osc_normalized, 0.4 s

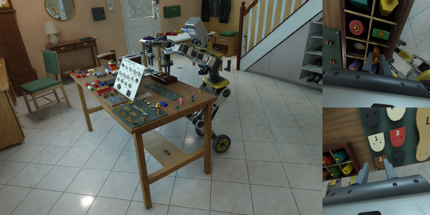R 421 -400 921, -1 0 -100, 19 -98 0, 42. L 338 -154 874, 1 0 -100, -98 -18 -1, 21. Base. Camera 1158 1874 1609, -30 -84 -45, -92 37 -8

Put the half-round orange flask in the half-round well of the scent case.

[0.000, 0.000, 0.000, 0.000, 0.000, 0.000, 0.24, 0.001, -0.001, -0.060, 0.000, 0.000, 0.000, 1.00, 0.000, 0.000, 0.000]
